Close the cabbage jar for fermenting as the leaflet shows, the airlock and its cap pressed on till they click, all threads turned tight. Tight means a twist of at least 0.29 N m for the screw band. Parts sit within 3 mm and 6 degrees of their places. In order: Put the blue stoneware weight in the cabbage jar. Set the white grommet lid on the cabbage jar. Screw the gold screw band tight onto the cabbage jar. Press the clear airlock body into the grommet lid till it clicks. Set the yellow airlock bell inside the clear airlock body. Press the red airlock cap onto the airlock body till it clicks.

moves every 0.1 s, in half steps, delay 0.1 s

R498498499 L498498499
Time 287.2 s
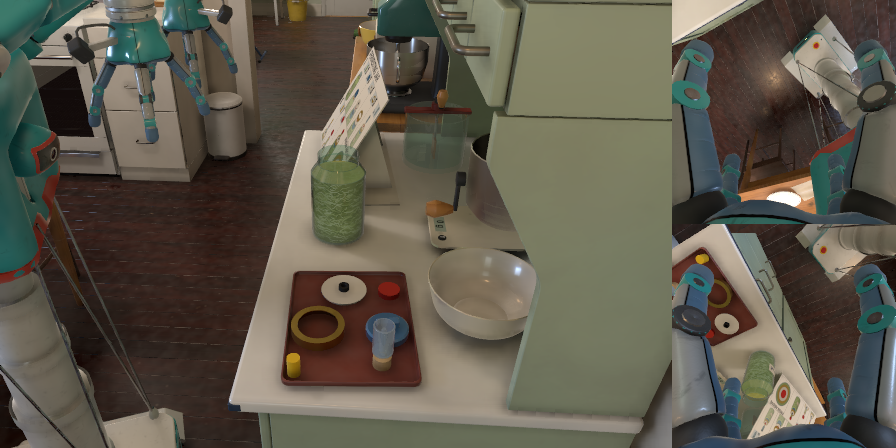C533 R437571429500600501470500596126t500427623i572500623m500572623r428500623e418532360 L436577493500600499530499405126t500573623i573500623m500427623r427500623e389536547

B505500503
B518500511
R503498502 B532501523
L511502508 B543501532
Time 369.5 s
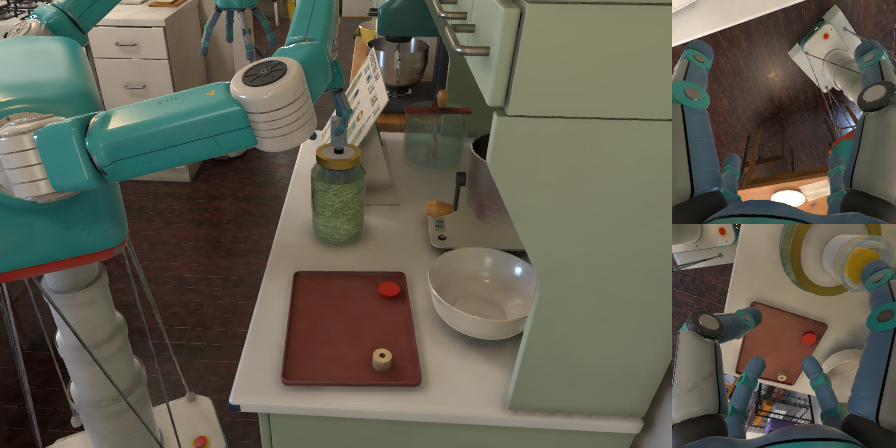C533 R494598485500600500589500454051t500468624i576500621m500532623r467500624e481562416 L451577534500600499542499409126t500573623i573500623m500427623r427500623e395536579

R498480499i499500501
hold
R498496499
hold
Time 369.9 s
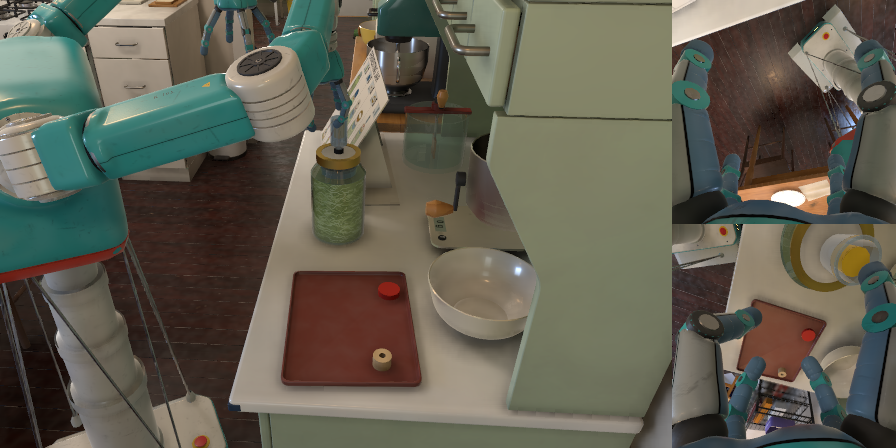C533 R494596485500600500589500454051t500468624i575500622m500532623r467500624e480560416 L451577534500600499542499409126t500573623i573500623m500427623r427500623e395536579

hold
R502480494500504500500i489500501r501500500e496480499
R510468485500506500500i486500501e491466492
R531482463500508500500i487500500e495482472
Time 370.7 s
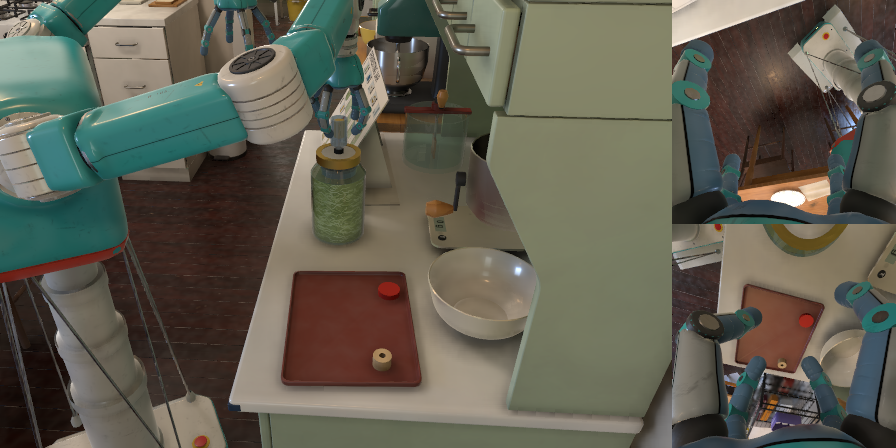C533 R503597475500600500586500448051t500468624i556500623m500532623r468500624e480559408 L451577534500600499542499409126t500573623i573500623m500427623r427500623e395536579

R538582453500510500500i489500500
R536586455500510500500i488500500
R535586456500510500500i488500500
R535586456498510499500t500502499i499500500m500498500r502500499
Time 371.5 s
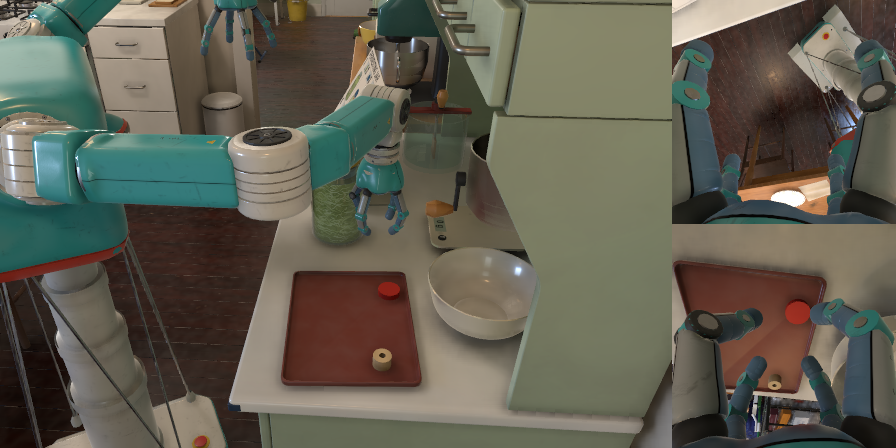C533 R522638454500600500576500435050t500468623i534500624m500532624r468500623e481580393 L451577534500600499542499409126t500573623i573500623m500427623r427500623e395536579

R523578470500508500500
R515560481500508500500
R507540490
R501520496501504498500
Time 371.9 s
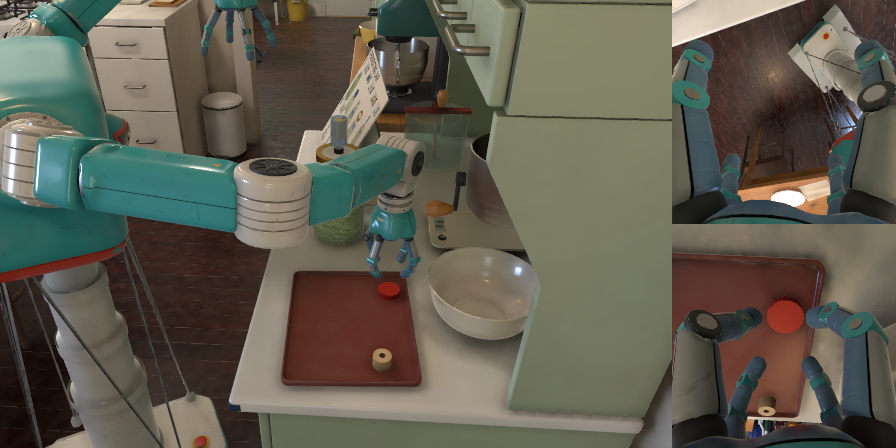C533 R527654449499600500571500430051t500468623i532500623m500532623r468500623e481588394 L451577534500600499542499409126t500573623i573500623m500427623r427500623e395536579

hold
hold
hold
R497516500
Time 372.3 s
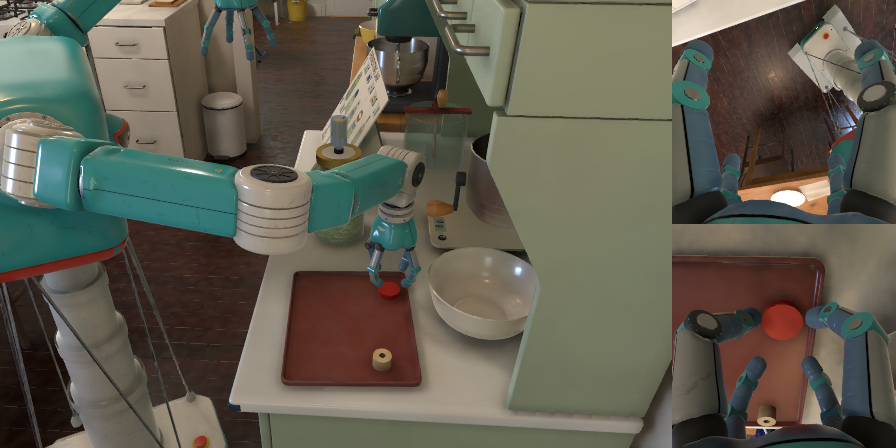C533 R527656448500600500570500429051t500468623i532500623m500532623r468500623e481588393 L451577534500600499542499409126t500573623i573500623m500427623r427500623e395536579

R497536500
R496540499
R498532499
R498516499e501504506
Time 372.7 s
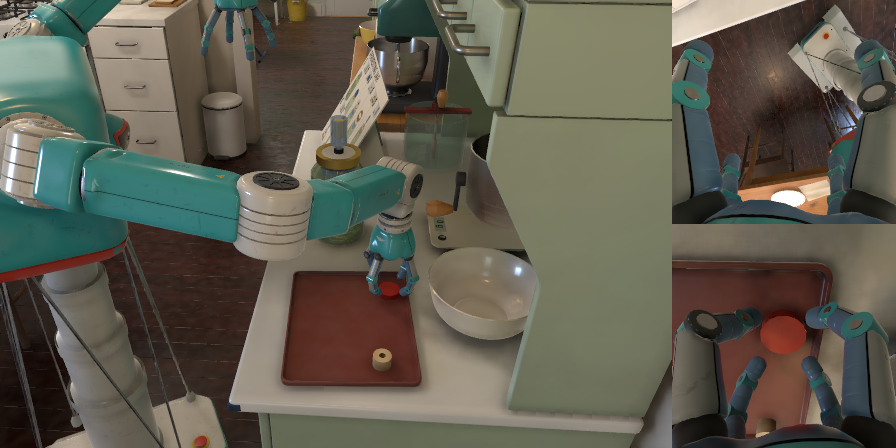C533 R526663448500600500570500429051t500468623i532500623m500532623r468500623e480593395 L451577534500600499542499409126t500573623i573500623m500427623r427500623e395536579

R498504499
hold
hold
Rt500503500i495500500m500496500r504500500
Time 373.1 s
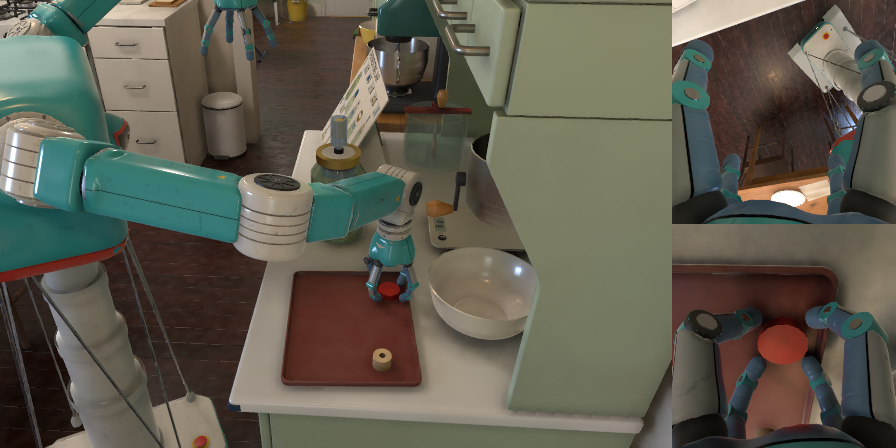C533 R526665448500600500570500429051t500468623i532500623m500532623r468500623e481592395 L451577534500600499542499409126t500573623i573500623m500427623r427500623e395536579

Rt500504500m500495500
Rt500504500i494500500r504500500
Rt500504500i494500500m500495500r504500500
Rt500504500i494500500m500495500r504500500
Rt500504500i494500499m500495500r504500500
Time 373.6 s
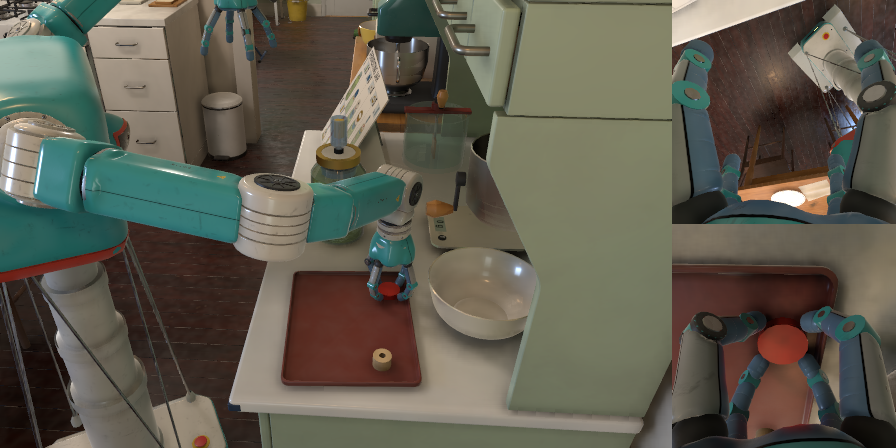C533 R526665448500600500570500429040t500473623i525500623m500526623r473500623e481592395 L451577534500600499542499409126t500573623i573500623m500427623r427500623e395536579

Rt500502500i499500499m500498500r499500500
Rt500511496i483500492m500484493r516500493
Rt500521489i468500481m500469482r532500482
Rt500529482i460500471m500460471r541500472
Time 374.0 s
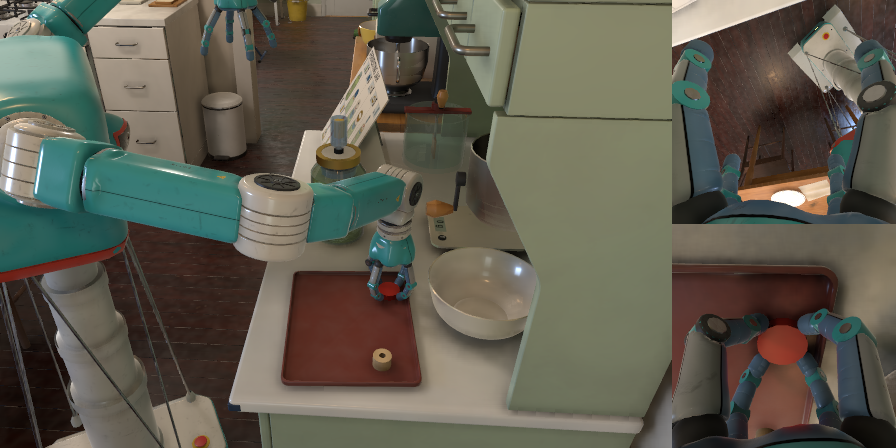C533 R526665448500600500570500429035t500475623i523500622m500524623r474500622e481592395 L451577534500600499542499409126t500573623i573500623m500427623r427500623e395536579

Rm500462472r539500473
Rm500462473
Rt500527484
Ri462500472
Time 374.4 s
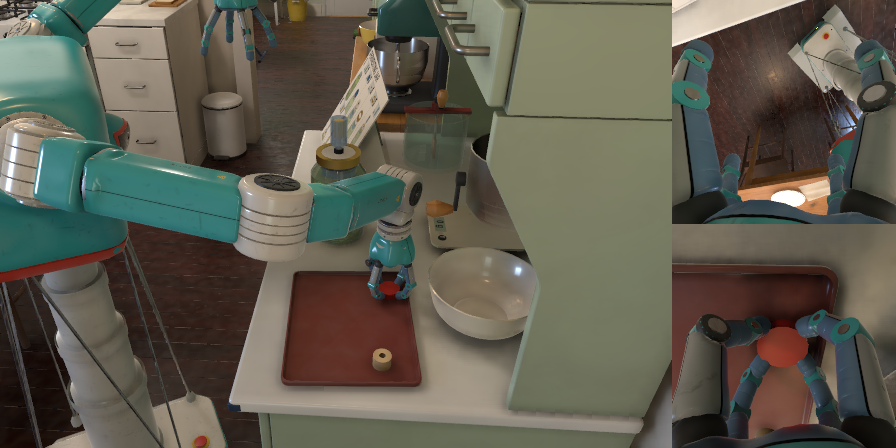C533 R526665448500600500570500429033t500477622i522500622m500523622r476500622e481592395 L451577534500600499542499409126t500573623i573500623m500427623r427500623e395536579

hold
R497492500
R493476500
R487454501
R479430502
R471414507
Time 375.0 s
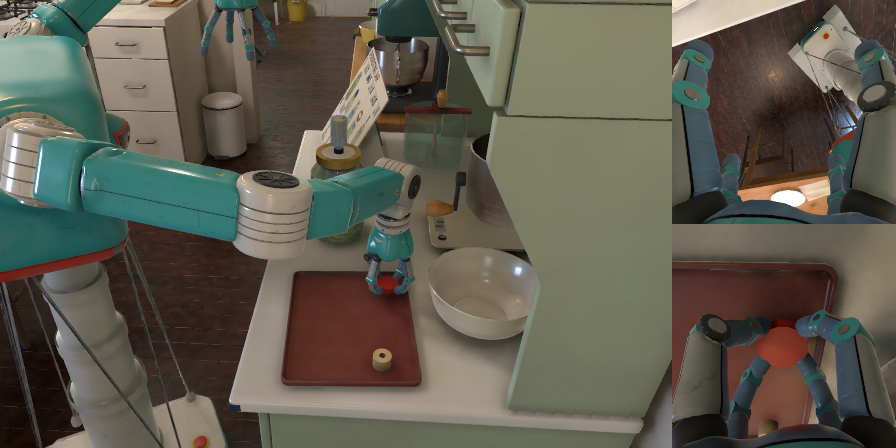C533 R525660449500600500570500429033t500477622i522500622m500523622r476500622e481590393 L451577534500600499542499409126t500573623i573500623m500427623r427500623e395536579

R468408522
R469406537
R474408548e506454526 Le500502500
R477412554
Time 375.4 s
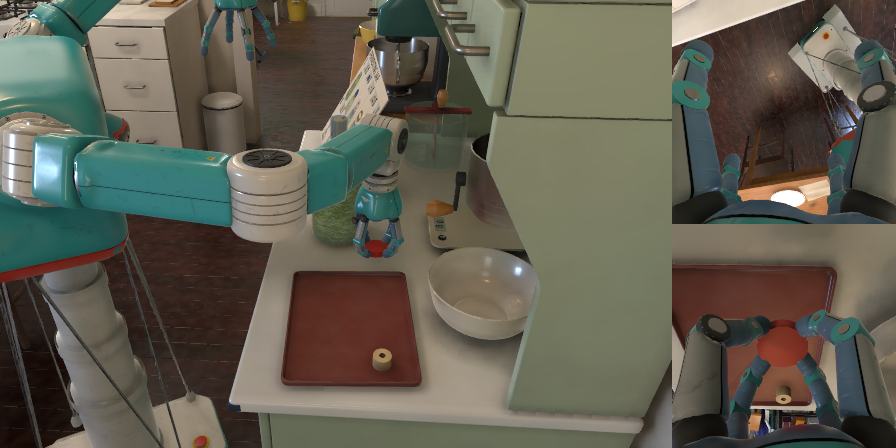C533 R519641453500600500570500429033t500477622i522500622m500523622r476500622e480581391 L451577534500600499542499409126t500573623i573500623m500427623r427500623e395536579

R478414560
R478414563498500499500
R480416564
R480418567
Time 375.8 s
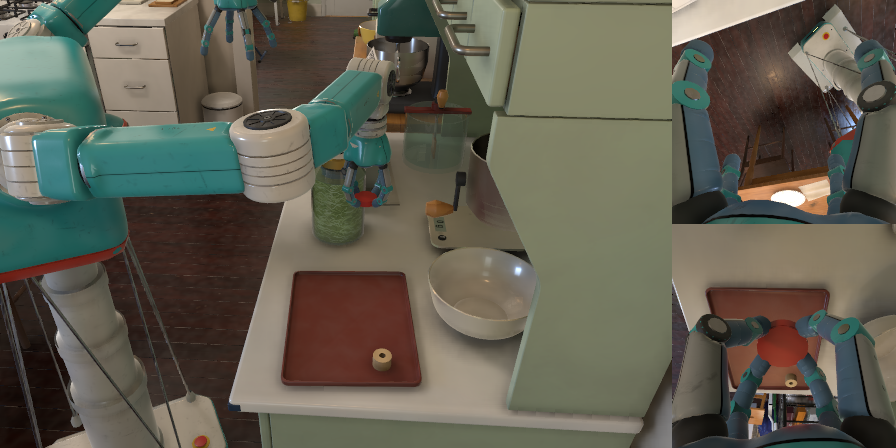C533 R513620468500600500571500429033t500477622i522500622m500523622r476500622e482570404 L451577534500600499542500409126t500573623i573500623m500427623r427500623e395536579

R479418566
R479420566
R477424572
R474432577
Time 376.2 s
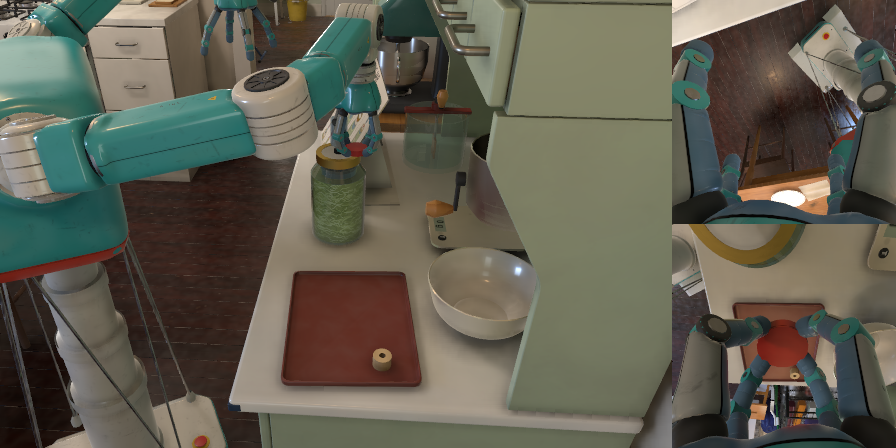C533 R510605481500600500571500429033t500477622i522500622m500523622r476500622e481564415 L451577534500600499542500409126t500573623i573500623m500427623r427500623e395536579

R471448577e478466577
R470464574
R476484559
R483500542
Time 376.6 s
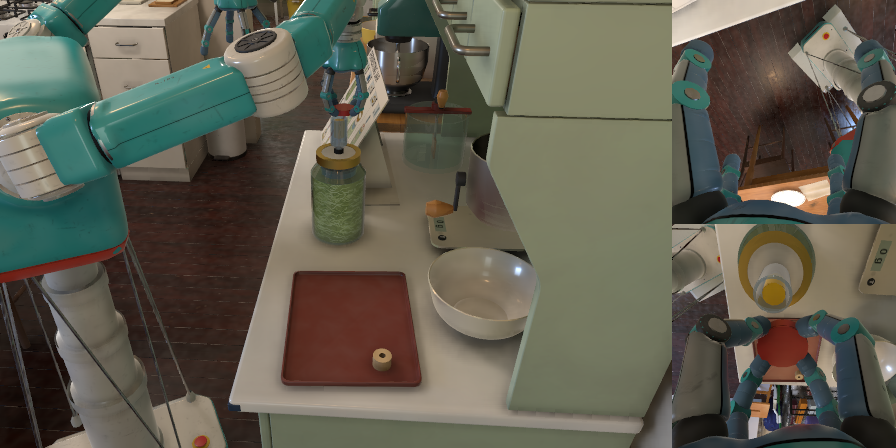C533 R504594498500600499571500429033t500477622i522500622m500523622r476500622e477557433 L451577534500600499542499409126t500573623i573500623m500427623r427500623e395536579

R491502520
R494498505501500498500
hold
hold
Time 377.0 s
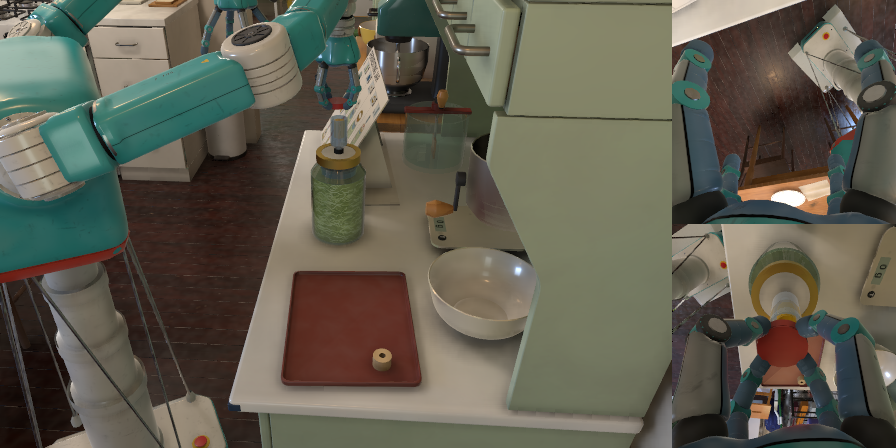C533 R501594504500600499571500429033t500477622i522500622m500523622r476500622e475558438 L451577534500600499542499409126t500573623i573500623m500427623r427500623e395536579

R501514498503500500500
R504530498507500500500
R503534495507500500500
R501530496507500500500
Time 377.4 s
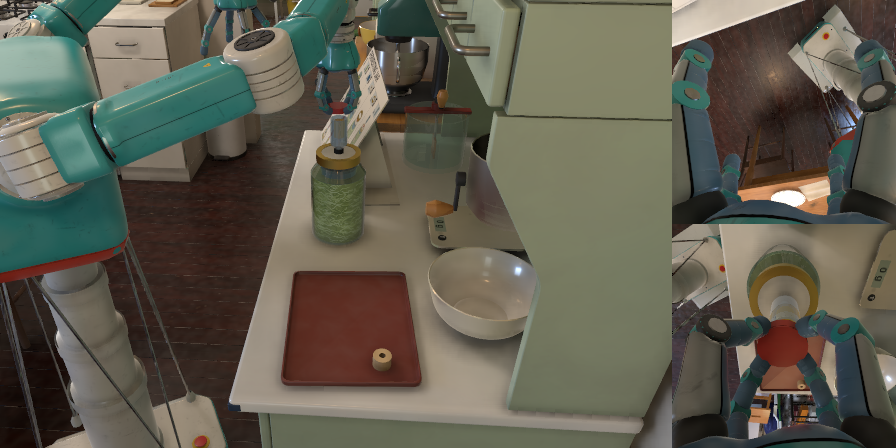C533 R502598504500600502571501429033t500477622i522500622m500523622r476500622e476560436 L451577535500600499542499409126t500573623i573500623m500427623r427500623e395536579

R498522499
R497514500
R497510500
R498514499
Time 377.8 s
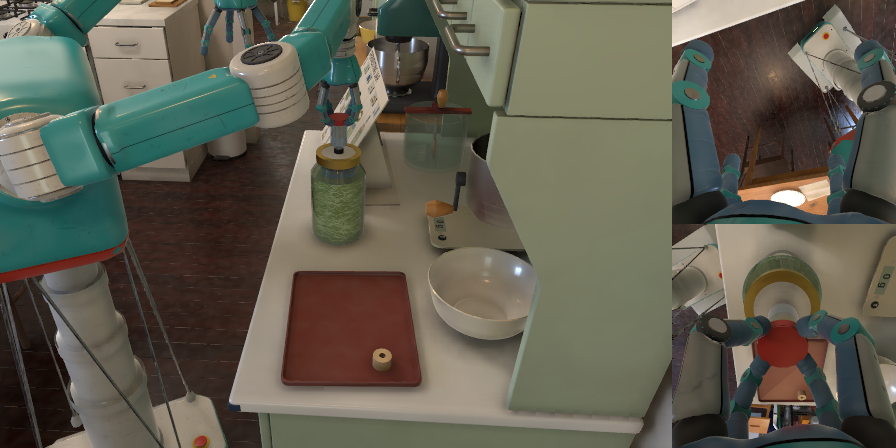C533 R502602503500600505570503429033t500477622i522500622m500523622r476500622e478563433 L451577534500600499542499409126t500573623i573500623m500427623r427500623e395536579

R497514500
R497514500
R498510499t500527483i462500473m499462473r538500475
R497506500
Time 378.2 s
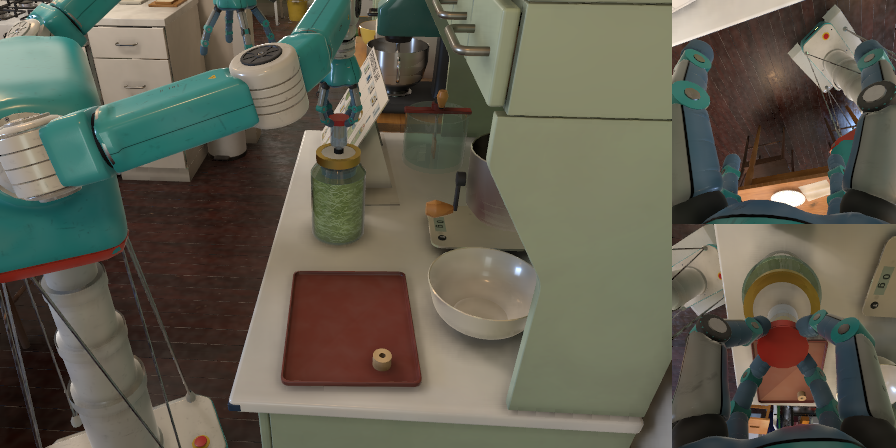C533 R502603503501600505570503429033t500477622i522500622m500523622r476500621e478563433 L451577534500600499542499409126t500573623i573500623m500427623r427500623e395536579

R497498500
R497492500
hold
R496492499
